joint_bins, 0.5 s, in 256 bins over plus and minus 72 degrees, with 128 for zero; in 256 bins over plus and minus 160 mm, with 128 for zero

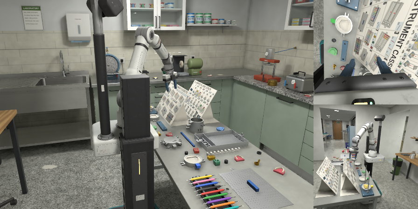R joints 44 24 102 -8 48 -58, 434 -395 274, 1 -16 -99, 33 -93 15, 66. Torso joints 558. Base. Camera -1271 205 713, 92 -26 -30, -27 -96 0

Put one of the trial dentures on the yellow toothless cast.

148 130 109 141 155 126 152 128 128 128 128
